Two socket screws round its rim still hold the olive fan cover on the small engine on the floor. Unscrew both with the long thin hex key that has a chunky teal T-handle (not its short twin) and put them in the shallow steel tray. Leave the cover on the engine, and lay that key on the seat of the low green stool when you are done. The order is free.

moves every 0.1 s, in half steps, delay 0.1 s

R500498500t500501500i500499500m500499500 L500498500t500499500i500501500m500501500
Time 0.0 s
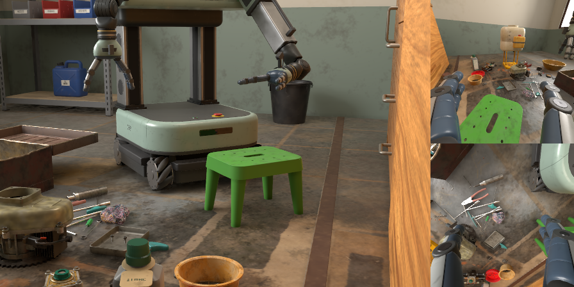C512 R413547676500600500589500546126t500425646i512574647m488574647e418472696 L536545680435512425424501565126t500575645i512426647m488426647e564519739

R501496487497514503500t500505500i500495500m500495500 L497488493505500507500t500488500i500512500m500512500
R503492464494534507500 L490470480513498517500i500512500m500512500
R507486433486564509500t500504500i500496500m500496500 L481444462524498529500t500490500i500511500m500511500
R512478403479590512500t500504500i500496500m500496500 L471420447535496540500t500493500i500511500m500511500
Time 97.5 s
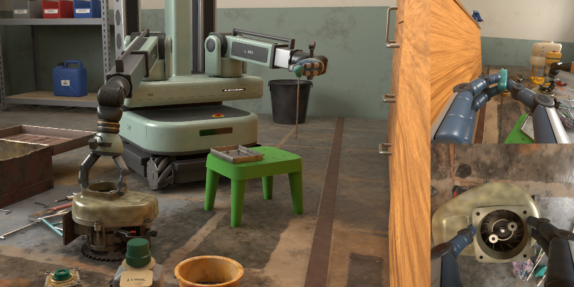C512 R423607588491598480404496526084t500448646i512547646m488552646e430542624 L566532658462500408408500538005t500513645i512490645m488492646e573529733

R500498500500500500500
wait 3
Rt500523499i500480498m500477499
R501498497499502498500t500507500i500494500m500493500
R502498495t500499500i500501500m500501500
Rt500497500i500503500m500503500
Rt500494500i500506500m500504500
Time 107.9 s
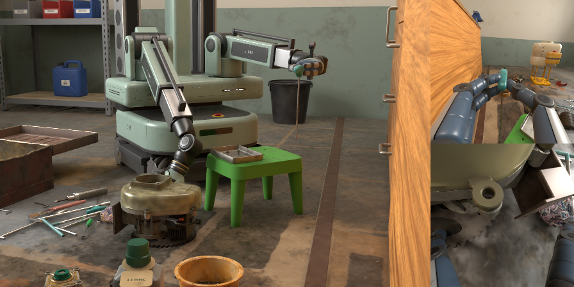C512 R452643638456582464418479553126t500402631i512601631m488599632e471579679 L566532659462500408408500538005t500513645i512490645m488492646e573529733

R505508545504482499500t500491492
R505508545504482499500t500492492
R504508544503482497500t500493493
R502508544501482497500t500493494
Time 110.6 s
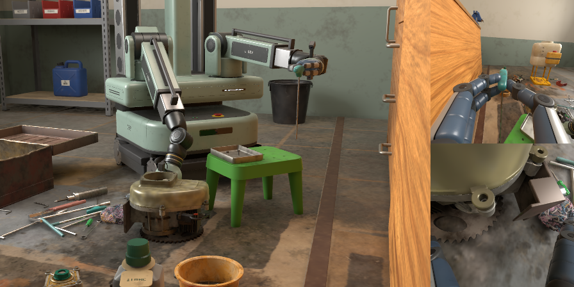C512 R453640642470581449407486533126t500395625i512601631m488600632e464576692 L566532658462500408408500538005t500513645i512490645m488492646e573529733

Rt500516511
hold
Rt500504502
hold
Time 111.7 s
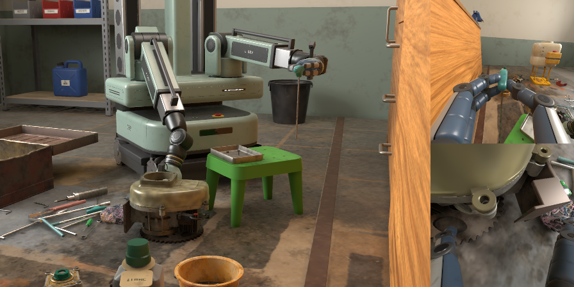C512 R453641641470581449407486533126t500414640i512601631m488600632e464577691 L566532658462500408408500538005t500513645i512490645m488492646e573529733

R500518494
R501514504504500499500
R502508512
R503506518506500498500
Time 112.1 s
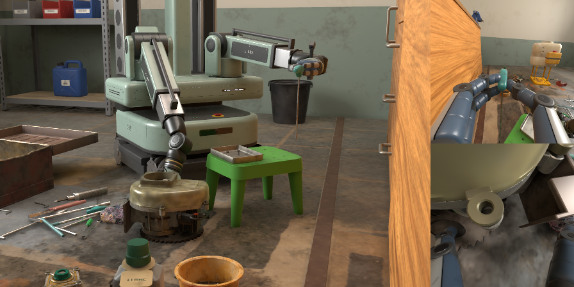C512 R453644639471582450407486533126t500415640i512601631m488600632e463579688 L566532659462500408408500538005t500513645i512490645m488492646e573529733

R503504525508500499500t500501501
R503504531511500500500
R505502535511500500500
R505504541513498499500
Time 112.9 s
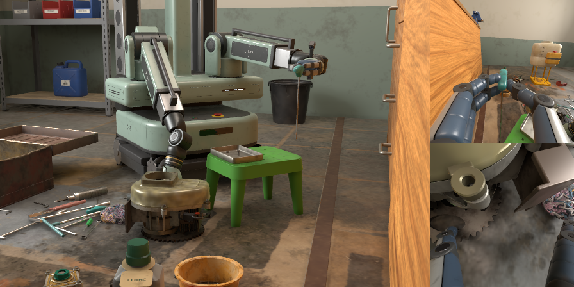C512 R454644647473587458408490539126t500415640i512601631m488600632e463576692 L566532659462500408408500538005t500513645i512490645m488492646e573529733

R505508530
hold
Rt500502501
hold
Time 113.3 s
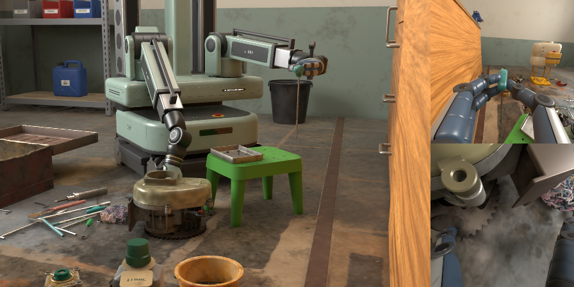C512 R454644650474588460408490538126t500414640i512601631m488600632e463575693 L566532659462500408408500538005t500513645i512490645m488492646e573529733

hold
R500508517509488507500
R500508522512486508500
R497506531514484508500
R497506537516482507500
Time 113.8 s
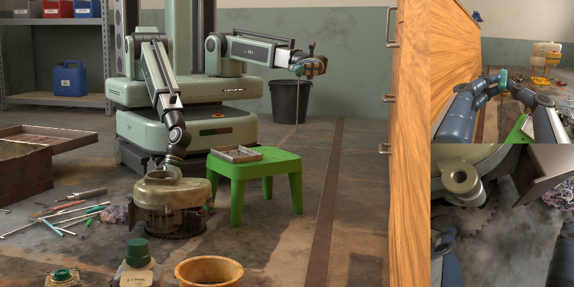C512 R454644650474589461408490538126t500414640i512601631m488600632e462575693 L566532659462500408408500538005t500513645i512490645m488492646e573529733

R497506542517482506500
R497506542517480506500
R497506542518480508500
R496504540518482508500
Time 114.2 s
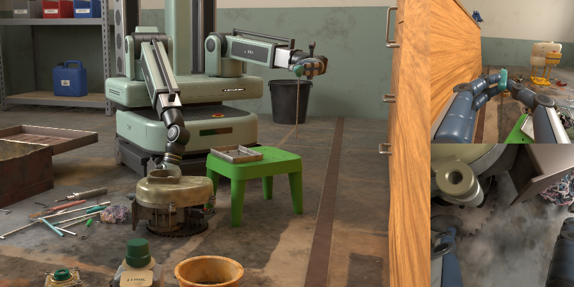C512 R454644655476591465407489534126t500413639i512601631m488600632e461573695 L566532659462500408408500538005t500513645i512490645m488492646e573529733

R497506536516484509500
R497506531514486508500
hold
hold
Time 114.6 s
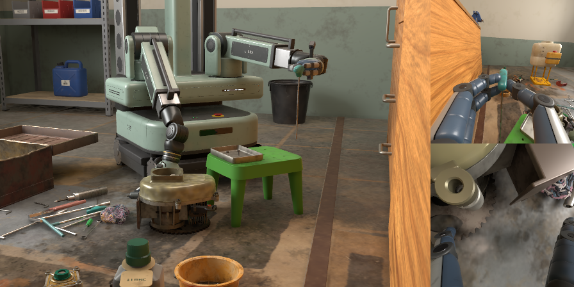C512 R453643659477593470406487530126t500413639i512601631m488600632e460572696 L566532659462500408408500538005t500513645i512490645m488492646e573529733

R499508515507488508500
hold
R499508513
hold
R498504511t500523507i500461516m500462515
R499498509t500525507
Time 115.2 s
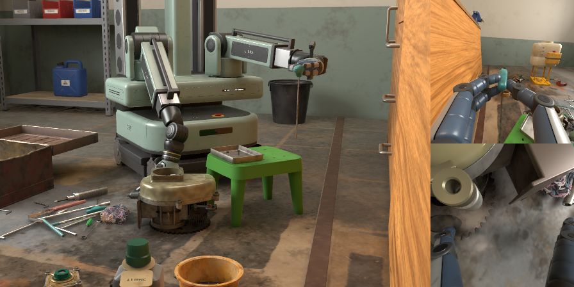C512 R453644660477593470406487530126t500412639i512600632m488599633e460572696 L566532659462500408408500538005t500513645i512490645m488492646e573529733

R500488504
R499478503t500518504i500485501m500485501
R498470501t500514503i500488500m500488500
R498464501i500488500m500488500
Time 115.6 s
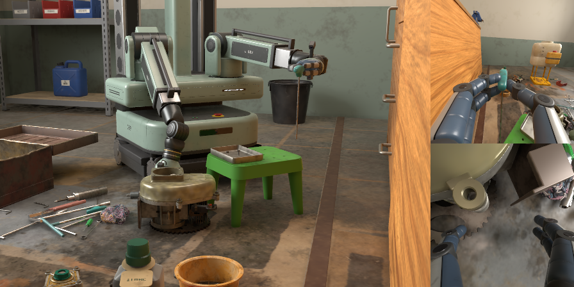C512 R453641660476593472405484527105t500435645i512558646m488558647e461569696 L566532659462500408408500538005t500513645i512490645m488492646e573529733

R498448494506490500500t500506500i500488500m500488500
R494424490510486494500t500504500i500488500m500488500
R491398482520476486500t500506500i500488500m500488500 L497500499
R489378476529464476500t500509500i500488500m500488500 L492500497
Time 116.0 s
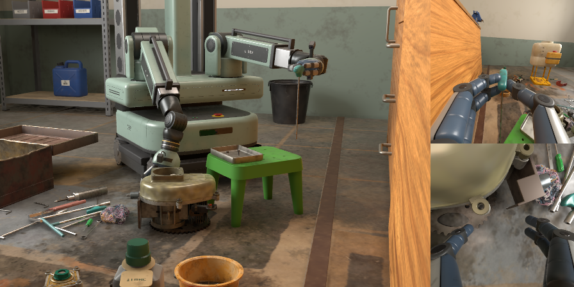C512 R453632659479594474404484521086t500441646i512545646m488545646e459563695 L566532658462500408408500538005t500513645i512490645m488492646e573529733

R487366471534450472500t500511500i500488500m500488500 L482498492500502500500
R487358466534440476500t500512500i500489500m500489500 L470498484500504500500
R488356462528432485500t500511500i500495500m500495500 L454498475500506500500
R489356459523426493500t500510500i500496500m500496500 L440498467500508500500
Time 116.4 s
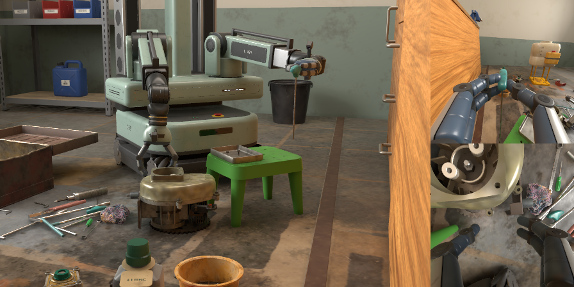C512 R451608654498600490401497487058t500456646i512531647m488531647e448540683 L562532656460500408408500540005t500513645i512490645m488492646e570529731

R491358459516424498500t500511500 L425496460500510500500
R495358459511422502500i500499500m500499500 L414496456500510500500
R499358460508422503500t500507499i500493499m500493499 L407498454500512500500
R504358460506422504500t500504500i500499500m500499500 L403498454500512500500
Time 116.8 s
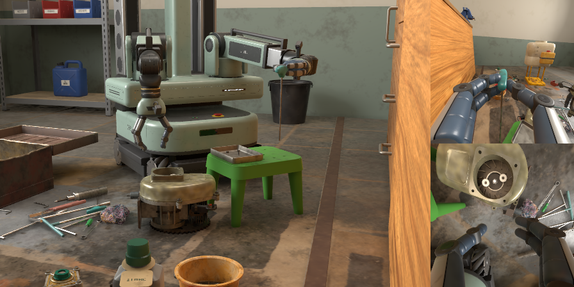C512 R450587648501600497413500451046t500466646i512530647m488529647e446527675 L551532650456500410410500544005t500513645i512490645m488492646e564529726

R508356460503422503500t500509498i500494499m500494499 L403500454500512500500
R515356462503422501500t500502500i500502500m500503500 L400500453500512500500
R517354461503422501500 L401502454500512500500
R520356462501422502500 L401502454500512500500
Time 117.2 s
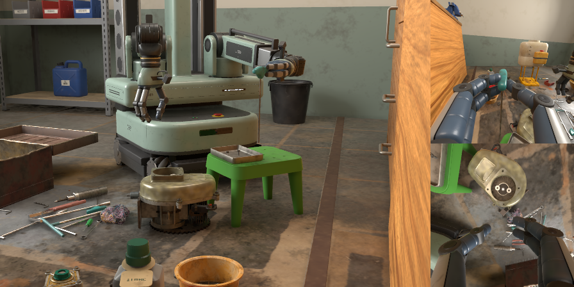C512 R452561641501600500447500415039t500471645i512527646m488527646e448503666 L532532641449500414414500551005t500513645i512490645m488492646e552529716

R521358460501422502500 L401504454500512500500
R524362461501422502500 L401504454500512500500
R528374457500424500500 L400506457500514500500
R536390454500424500500 L401506459500514500500
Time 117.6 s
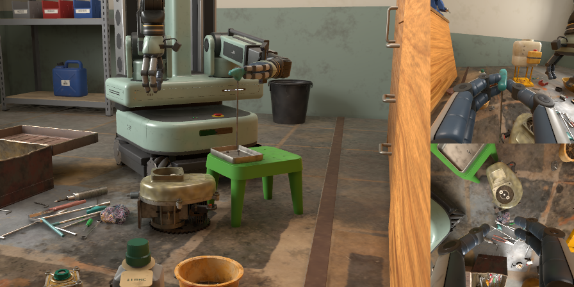C512 R455538635500600500488500401041t500470645i512528646m488529646e452485658 L516533634443500418418500557005t500513645i512490645m488492646e542530708

R545412449500422500500 L401506459500512500500
R552432446500422500500 L399506460500512500500
R559452441500422500500 L401508461500512500500
R566470438500422500500 L407508463500512500500
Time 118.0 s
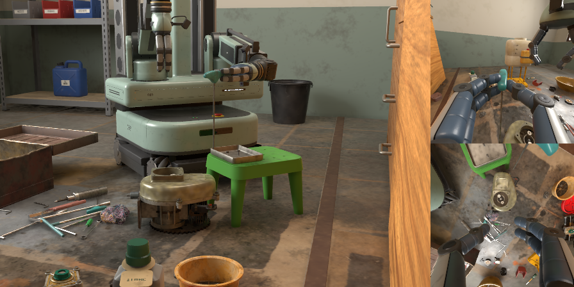C512 R462527627500600500526500403041t500470645i512528646m488529646e456475651 L501534628438500421421500562005t500513645i512490645m488492646e535531701

R569482439500426500500 L419508467500510500500
R566490443500432500500 L432506473500508500500
R555492453500444500500 L447504480500506500500
R540494465498460501500 L463502486
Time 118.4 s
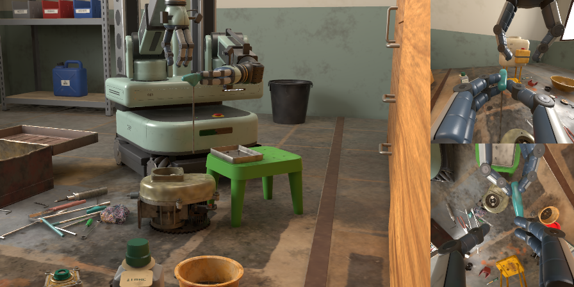C512 R473524617500600501563501422041t500470645i512528646m488529646e466471641 L488536622434500425425500566005t500513645i512490645m488492646e526532693

R526496477497474499500 L478500493
hold
R505498496 L496498500
hold
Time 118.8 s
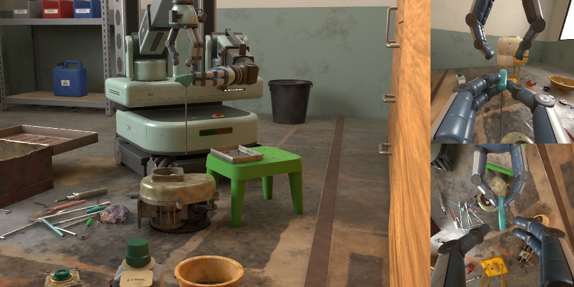C512 R477523614500600500574500432041t500470645i512528646m488529646e471471637 L484536621433500426426500567005t500513645i512490645m488492646e522533691

R500498500500500500500
R500498500
R500500500t500504500i500496500m500496500
R501512502502506499500
R499526503503510501500t500504500m500496500
R499540503t500500501i500501500m500501500
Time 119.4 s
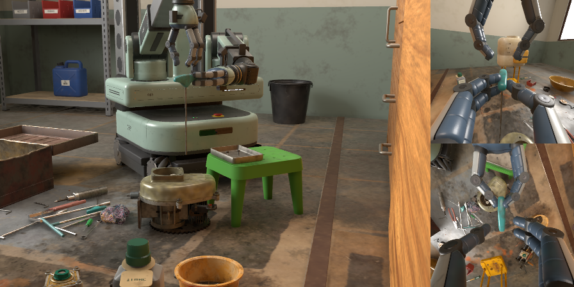C512 R477524614500600500573500432035t500473645i512525646m488526646e471472636 L484536621433500426426500567005t500513645i512490645m488492646e522533691

R498546501t500507498i500495499m500495499
R500542500500502500500t500502500i500498500m500498500
R500536500t500508498i500494499m500494499
R500524500t500498501i500500501m500500501
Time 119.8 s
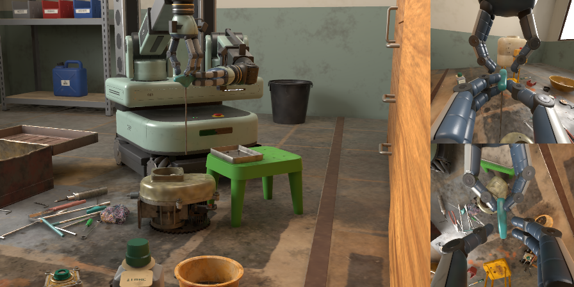C512 R477531614500600501571501429028t500478645i512523646m488523646e471477636 L484536621433500426426500567005t500513645i512490645m488492646e522533691

Ri500501501
R500506500
hold
hold
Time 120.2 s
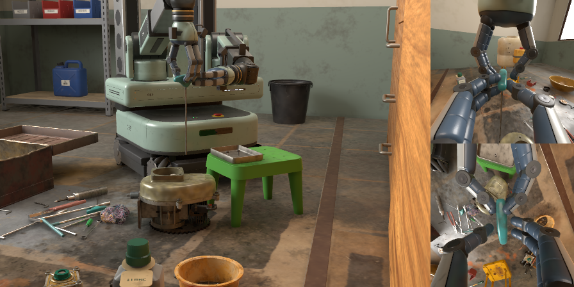C512 R477534614500600501571501429029t500476645i512522646m488523647e470480637 L484536621433500426426500567005t500513645i512490645m488492646e522533691

hold
Rt500505500i500495500m500495500
hold
Rt500505500i500495500m500495500
Rt500505500i500495500m500495500
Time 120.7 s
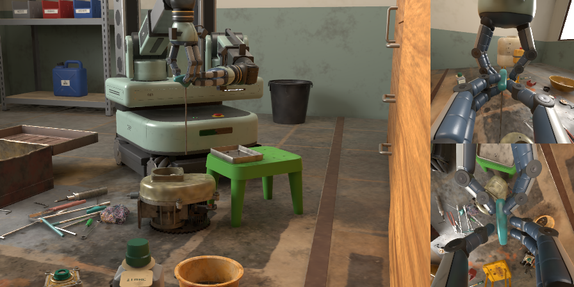C512 R477534614500600501571501429023t500479645i512520647m488520647e470480636 L484536621433500426426500567005t500513645i512490645m488492646e522533691

Rt500505500i500495500m500495500
Rt500505500i500495500m500495500
Rt500502500i500495500m500495500
Rt500505498i500496498m500496498
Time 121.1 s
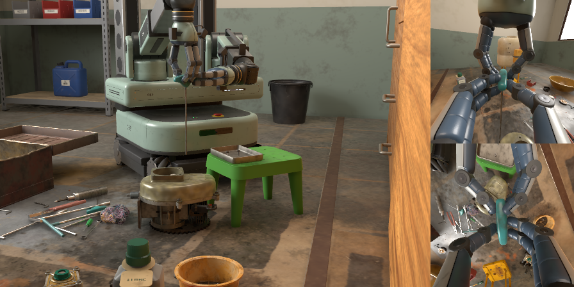C512 R477534614500600501571501429013t500484646i512515647m488515647e470480636 L484536621433500426426500567005t500513645i512490645m488492646e522533691

Rt500517492i500487494m500488494
Rt500527485i500480490m500480490
Rt500529483i500478489m500478490
Ri500478489
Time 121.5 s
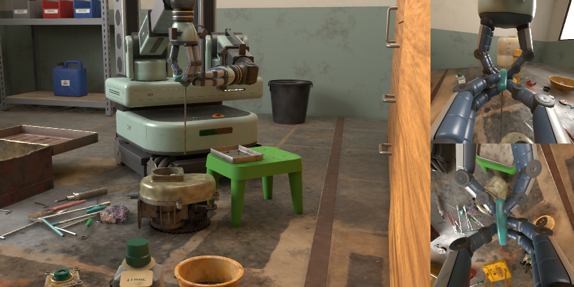C512 R477535614500600501571501429010t500486645i512513646m488513646e470480636 L484536621433500426426500567005t500513645i512490645m488492646e522533691

hold
Rt500527485m500478490
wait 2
Lt500492497i500508497m500508497
Lt500501500i500501500m500501500
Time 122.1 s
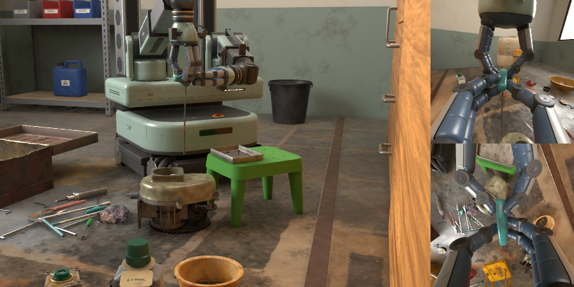C512 R477535614500600501571501429010t500486644i512513646m488513646e470480637 L484536621433500426426500567005t500513645i512490645m488492646e522533691

Lt500502500i500498500m500498500
Lt500504500i500496500m500495500
Lt500510500i500489500m500486500
Lt500523500i500475500m500473500
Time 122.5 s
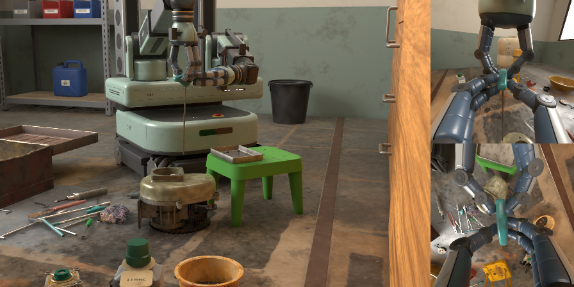C512 R477535614500600501571501429010t500486644i512513646m488513646e470480637 L484536621433500426426500567016t500519645i512485646m488486646e522533691

Lt500531500i500467500m500466500
Lt500536500i500462500m500462500
Lt500525500i500472500m500472500
Lt500515500i500484500
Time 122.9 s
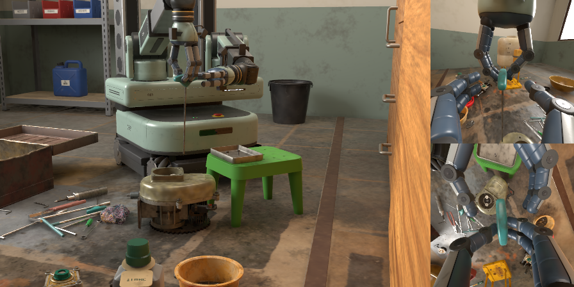C512 R477534614500600501571501429010t500486644i512513646m488513646e470480637 L484536621433500426426500567095t500557646i512445647m488445647e522533691

hold
hold
hold
hold
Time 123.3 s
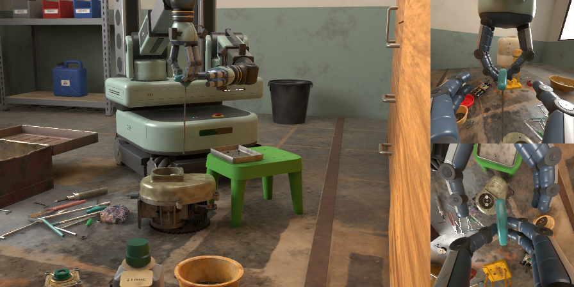C512 R477535614500600501571501429010t500486644i512513646m488513646e470480637 L484536621433500426426500567106t500562646i512439647m488440647e522533691

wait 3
L503498501
L506498504
L510498509
L512498515
L515498518
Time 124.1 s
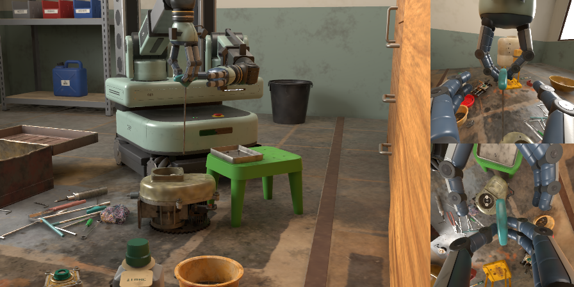C512 R477535614500600501571501429010t500486644i512513646m488513646e470480637 L485536622433500426426500567106t500563646i512439647m488440647e523533692

L524500529
L539504547504500499500
L547516561509496495500
L544532569518490487500
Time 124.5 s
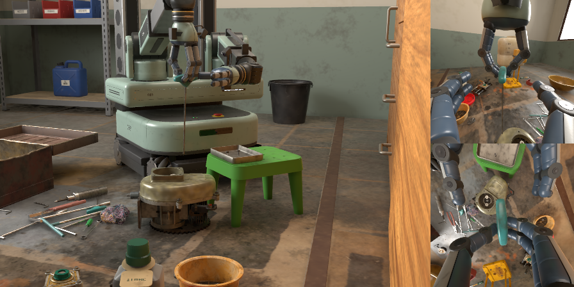C512 R477535614500600501571501429010t500486644i512513646m488513646e470480636 L488537626433500426426500567106t500563646i512439647m488440647e526533696

R500498500500504500500 L526546563527486481500
R500498500500510500500 L505554547533482479500
R499500496500524500500 L488558530536482477500
R495502493500542500500 L476558516536480476500
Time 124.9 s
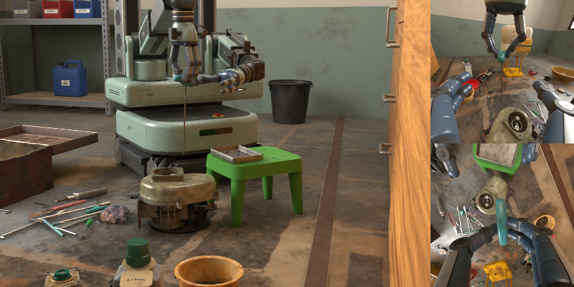C512 R477535614500600501568501427010t500486644i512513646m488513646e470480636 L493545637440518422421498561106t500563646i512439647m488439647e525530709

R494504490500562500500 L471558509536480476500
R491506486498584501500 L468558506536480476500
R489508483498598501500 L465558505536480477500
R489508483498606501500 L463558504536482477500
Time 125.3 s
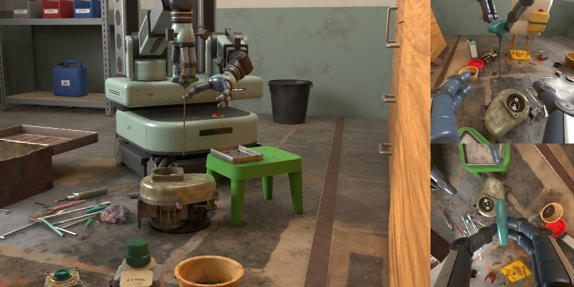C512 R476536612500600501538501407010t500486644i512513646m488513646e469481635 L489556638453542423414497551106t500563646i512439647m488439647e515527710

R487510483500608500500 L461558500537482479500
R488510485500610500500 L458558497539482479500
R488512485500610500500 L455556496540480481500
R488512485500610500500 L455556494540480481500
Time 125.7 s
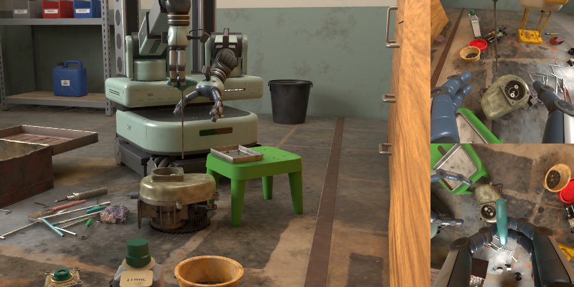C512 R474537609500600500485501401010t500486644i512513646m488513646e468483633 L483565639464560428410497543106t500563646i512439647m488439647e506526707

R486514486500610500500 L452554493540480482500
R486514486500610500500 L449554490541480484500
R484514487500610500500 L448554488542482486500
R485514489498610501500 L447556486542482486500
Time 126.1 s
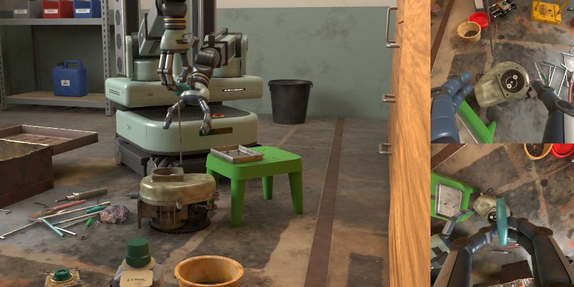C512 R472540607500600500430501428010t500486644i512513646m488513646e466485630 L476575638478578441405498532106t500563646i512439647m488439647e493526698

R485516489499610503500 L449560483542484486500
R485518489501610502500 L448568481543488484500
R485518489500610500500 L455574477541492484500
R484518491500612500500 L464578473539498485500
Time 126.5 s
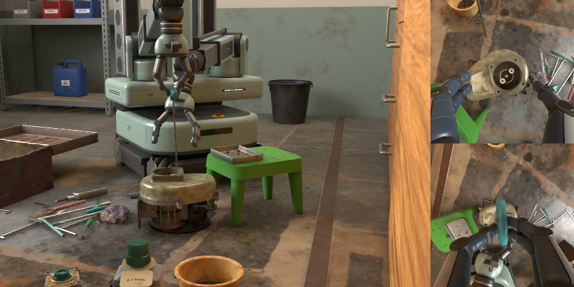C512 R469543605500600500400500491010t500486644i512513646m488513646e464488628 L466587635491592463403499522106t500563646i512439647m488439647e477529680

R484518493500604500500 L475572475532502488500
R487516494500590500500 L486556480522504491500
R490512495500570500500 L493534488513504495500
R494506496498548501500
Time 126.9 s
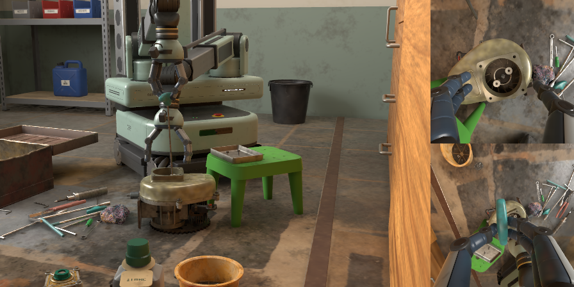C512 R466547603500600500411500546010t500486644i512513646m488513646e461490627 L462599632497598479403502523106t500563646i512439647m488439647e471536668

R495502498498530501500i500477489 L499506498
L500500500
R500498500500506500500
hold
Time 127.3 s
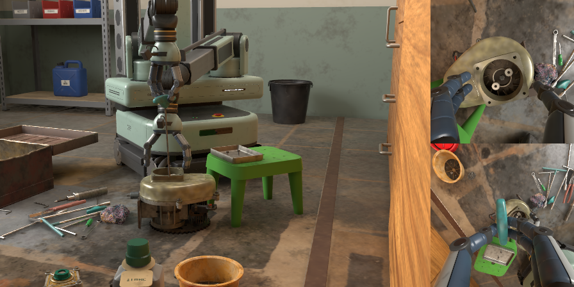C512 R466547603500600500420500560010t500486644i512513646m488513646e461491627 L462600631498598481403502524106t500563646i512439647m488439647e471537667

hold
hold
hold
L500512500500498500500t500497500m500501500
L503524501t500492501i500506501m500506501
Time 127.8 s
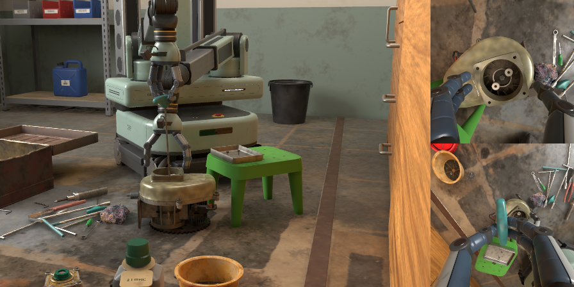C512 R466547603500600500420500561010t500486644i512513646m488513646e461491627 L462600631498598481403502524106t500562646i512439647m488440647e471537667

L503534501t500497500i500503500m500503500
L501532502t500490501i500508501m500508501
L501524502t500501499i500500499m500499500
L500516500t500494500i500506500m500506500
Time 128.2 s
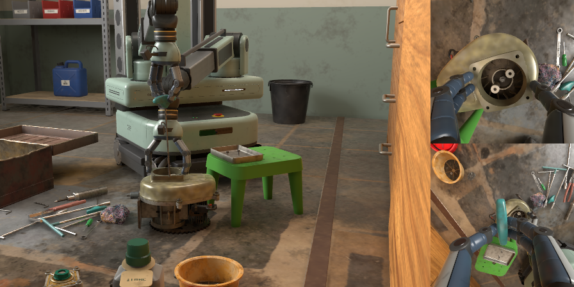C512 R466547603500600500420500561010t500486644i512513646m488513646e461491627 L463605631498598481403502523093t500555647i512443647m488445647e471541667

Lt500505499i500499500m500497500
Lt500504499i500500501m500497499
Lt500505499
Lt500502499i500501500
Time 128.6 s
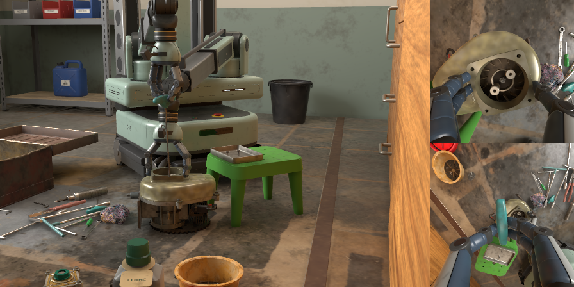C512 R466547603500600500420500561010t500486644i512513646m488513646e461491627 L463607631498598481403502523100t500559645i512441647m488443647e471543667

Li500502500
Lt500499500
Lt500494500i500499500m500506500
hold
Lm500506500
Lm500501500
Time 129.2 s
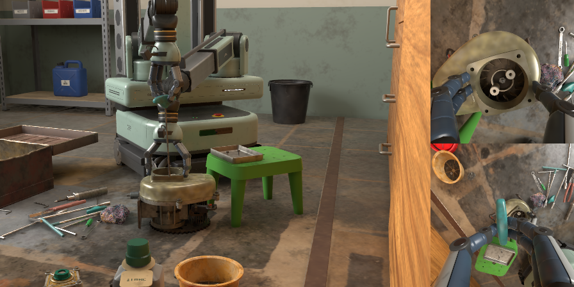C512 R466547603500600500420500561010t500486644i512513646m488513646e461491627 L463607631498598481403502523094t500554645i512440647m488446646e471543667

Lt500497501i500505501m500506501
Lt500484501i500516502m500516501
Lt500471499i500525501m500526500
Lt500468497i500527500m500528498
L498498501500500500500t500467496m500529498
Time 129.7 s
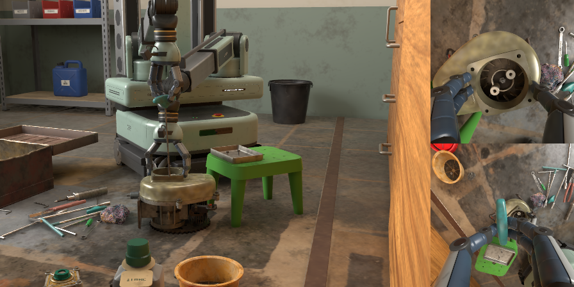C512 R466547603500600500420500561010t500486644i512513646m488513646e461491627 L463607631498598481403502523089t500552646i512444647m488448647e471543667

Li500526499
hold
Li500523499
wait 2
L498500501500504500500
L496500501500508500500
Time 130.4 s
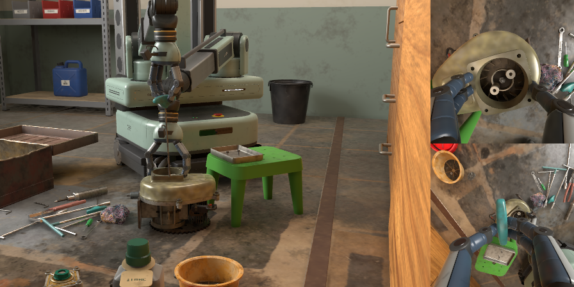C512 R466547603500600500420500561010t500486644i512513646m488513646e461491627 L463607631498598481402502522088t500552646i512446647m488448647e471543667

L493500503500512500500
L488498502500514500500
R498500501 L486498503499516498500
R499502503501500502500 L484498504500518500500
